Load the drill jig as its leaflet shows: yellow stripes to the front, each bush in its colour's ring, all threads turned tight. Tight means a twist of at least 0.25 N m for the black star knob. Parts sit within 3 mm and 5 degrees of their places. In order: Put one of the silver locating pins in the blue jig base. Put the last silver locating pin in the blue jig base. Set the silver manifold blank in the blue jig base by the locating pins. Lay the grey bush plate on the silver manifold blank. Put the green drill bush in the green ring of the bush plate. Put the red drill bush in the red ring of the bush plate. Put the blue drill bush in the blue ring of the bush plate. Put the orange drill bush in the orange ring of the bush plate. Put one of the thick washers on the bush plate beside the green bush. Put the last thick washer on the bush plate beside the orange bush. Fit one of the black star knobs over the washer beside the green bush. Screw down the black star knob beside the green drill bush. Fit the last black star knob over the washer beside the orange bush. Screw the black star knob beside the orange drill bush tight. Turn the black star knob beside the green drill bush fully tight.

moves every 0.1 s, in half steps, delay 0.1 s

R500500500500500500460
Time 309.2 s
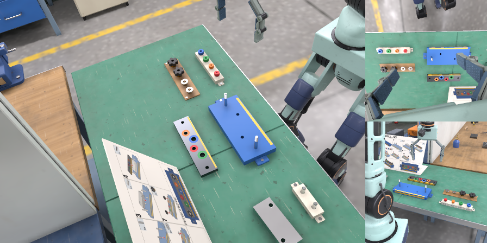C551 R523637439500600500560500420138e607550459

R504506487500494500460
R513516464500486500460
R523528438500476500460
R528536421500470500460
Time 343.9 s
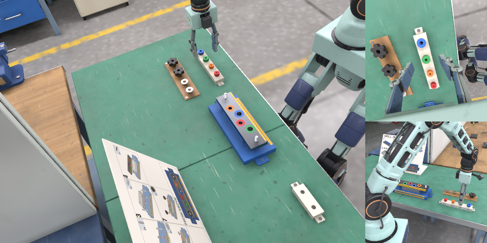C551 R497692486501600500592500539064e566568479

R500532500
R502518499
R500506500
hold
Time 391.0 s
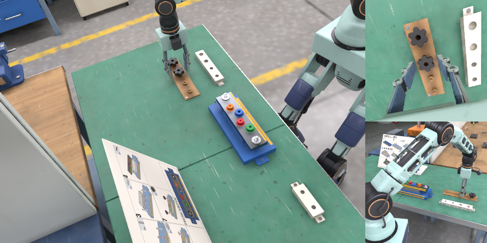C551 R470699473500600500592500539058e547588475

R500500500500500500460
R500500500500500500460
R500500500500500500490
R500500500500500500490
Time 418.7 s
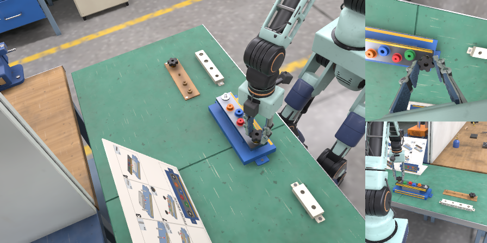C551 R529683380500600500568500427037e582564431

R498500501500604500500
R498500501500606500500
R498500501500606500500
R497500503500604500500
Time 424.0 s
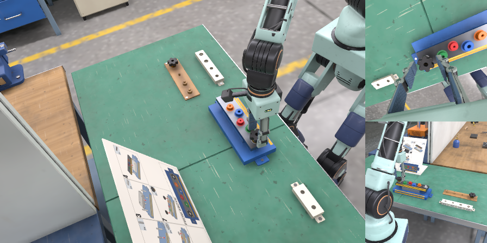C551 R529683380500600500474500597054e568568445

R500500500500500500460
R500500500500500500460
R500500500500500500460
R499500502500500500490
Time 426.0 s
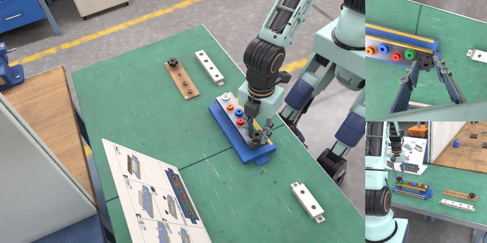C551 R529684380500600500571500430037e581564431

R498500501500606500500
R498500501500610500500
R498500501500608500500
R497500503500608500500
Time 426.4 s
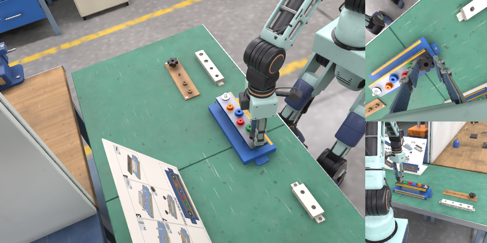C551 R530684380500600500497500400037e585564426

R497500503500610500500e512502487
R497500503500608500500
R497500503500608500500
R497500503500608500500
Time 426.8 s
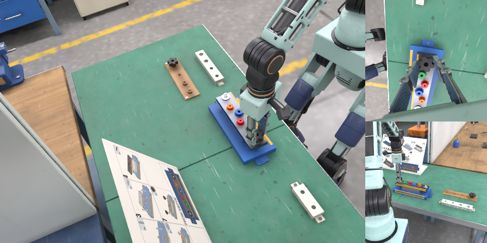C551 R530684380500600500425500434037e589565423

R497500503499610502500
R497500503499610502500
R497500503499606502500
R497500503499582502500
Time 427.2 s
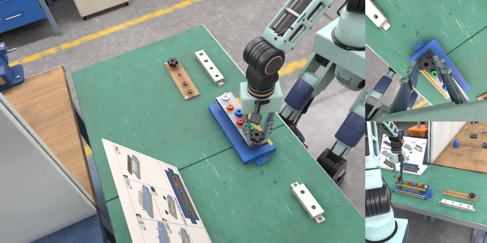C551 R530684380500600500401501511037e593566418

R497498503500540500500
hold
hold
R497498503500500500520
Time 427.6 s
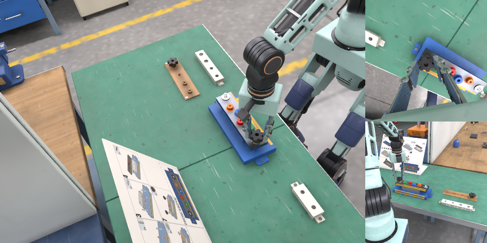C551 R530684380500600500408501538037e594567416

hold
hold
hold
hold
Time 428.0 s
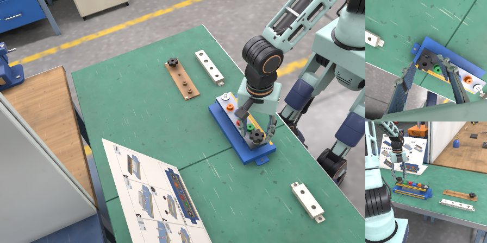C551 R529684381500600500408501539057e594567416

hold
R501500498500492500500
R502500499502454501500
R500500500499414502500
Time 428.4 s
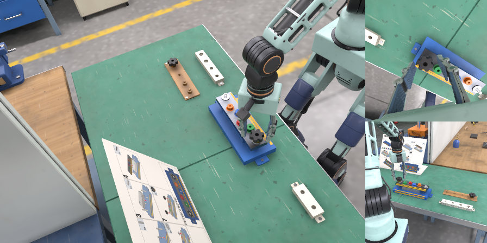C551 R529684380500600500405500531057e594567416

R499500502500398500500
R499500502500396500500
R501500498500394500500
R500500500500392500500
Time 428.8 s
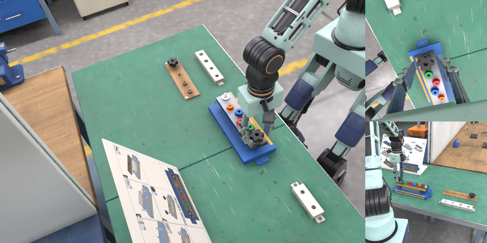C551 R529684380500600500410500457057e591565420

R500500500500392500500
R500500500500394500500
R500500500500394500500
R500500500500394500500
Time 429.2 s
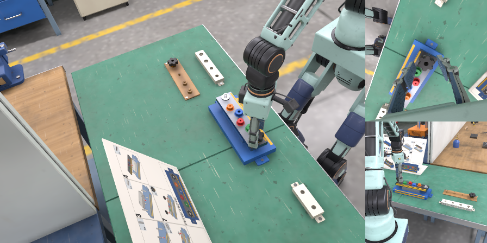C551 R529683380500600500470500405057e587564425

R500500500500394500500
R500496500500400500500
R499478502500436500500
R495458511500474500500
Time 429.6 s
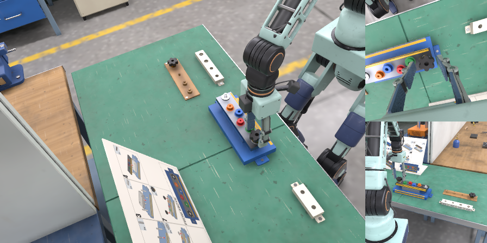C551 R529683380500600500537500407057e584564429

R475460540500480500500
R455478572500472500500
R443494591501466498500
R442504595501464498500
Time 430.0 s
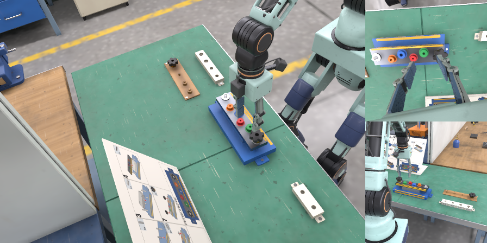C551 R522676392500600499560500420057e584561436

R443508591500464500500
R442510595502462501500
R441508597502462501500
R442508595501462502500
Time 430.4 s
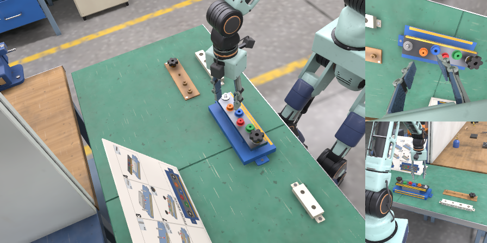C551 R510678412501600500580499440057e578562444

R442508595501462502500
R442508593500462500500
R443508591500462500500
R439508596502462501500
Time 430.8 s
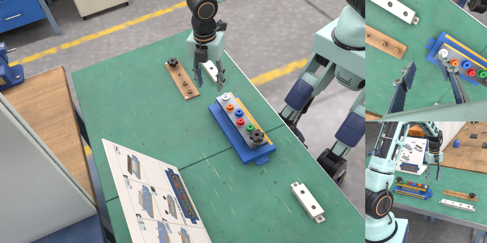C551 R497679433501600499594499465057e571564453

R442508593501464502500
R442508593501462502500
R442508595500462500500
R439508596500462500500
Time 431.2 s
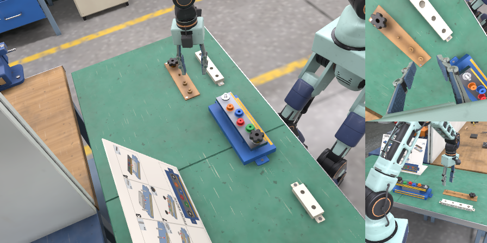C551 R484681454500600500600500493057e563570462

R442510595501462502500
R445510592501464502500
R443514591499464502500
R445522586499466502500
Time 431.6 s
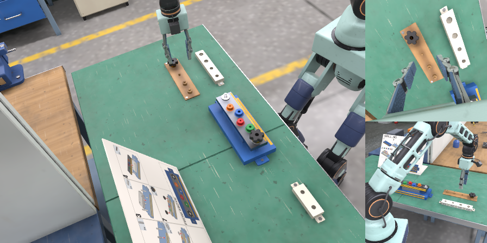C551 R472683475500600500598500522057e554579473

R461532566501474502500
R476536539502484501500
R489524515502492501500
hold
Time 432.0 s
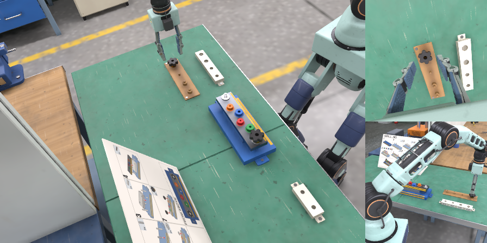C551 R464689487501600500592499538057e547591481

hold
hold
R498518499
R498536499
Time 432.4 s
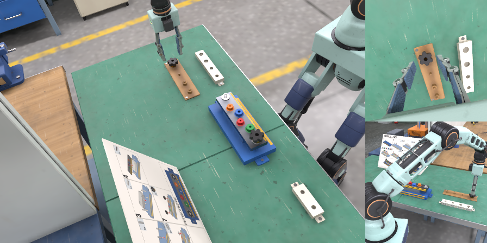C551 R464690488500600500592500538057e546591481

R500544500
R500534500499500502500
R502520501
R500506500
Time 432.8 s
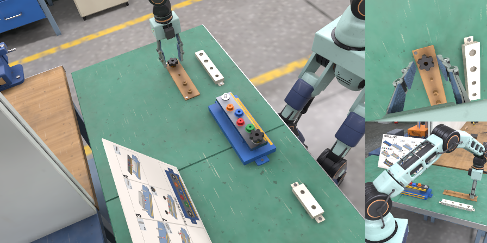C551 R464698488500600500592500538057e545594481

hold
hold
R500500500500500500460
R500500500500500500460
R500500500500500500460
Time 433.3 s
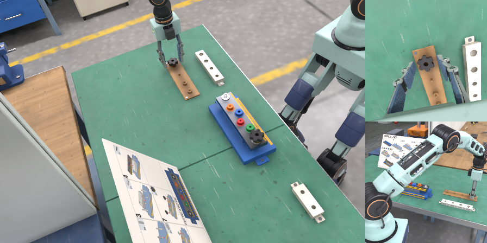C551 R464699488500600500592500538057e545594482

R500500500500500500460
R500500500500500500490
R500500500500500500490
R500496500500500500490
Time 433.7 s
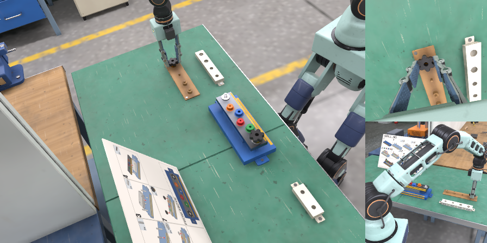C551 R464699488500600500592500538037e544594482

R501478498
R504458495
R518444476
R534440452
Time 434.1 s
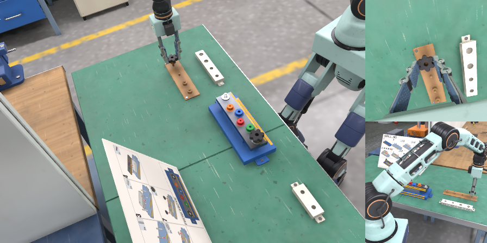C551 R464692487499600500592501538037e546592481

R548450431
R555466423
R556476419
R557478415
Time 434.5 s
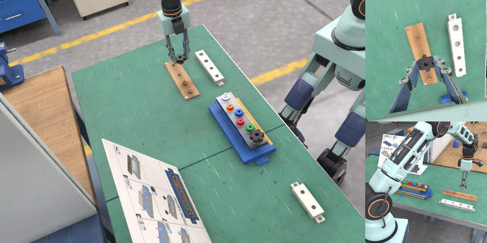C551 R475683471499600500592501538037e555579475

R559478416
R557478417
R557478417
R557480417
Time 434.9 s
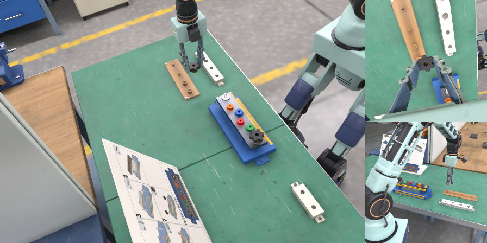C551 R488678453499600500592501538037e564569467

R559480416
R559478418
R559478416499500498500
R556482421
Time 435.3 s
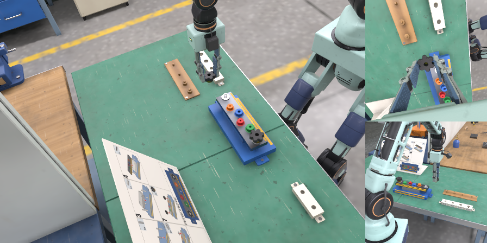C551 R501673434499600500592501538037e573562460

R541498439
R527510458
R515510479
hold
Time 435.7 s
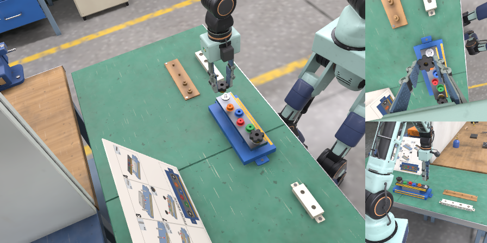C551 R509673422500600500592500538037e577560456

hold
hold
R505512512
R511522524
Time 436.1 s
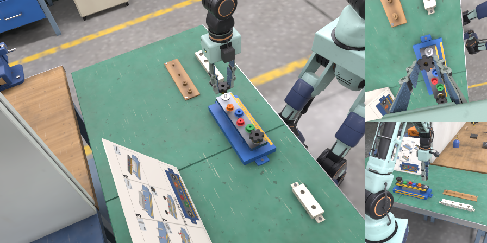C551 R509674422500600500592500538037e577560456

R511524520
R505522510
R501518502
R500516500
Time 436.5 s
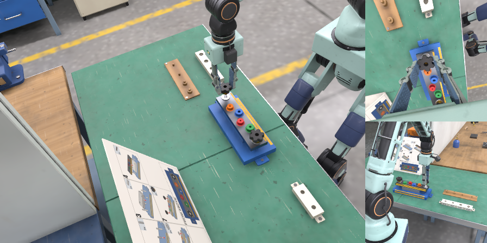C551 R511679426500600500592500538037e577560457

R500516500
R500518500
R499512502
R499504502
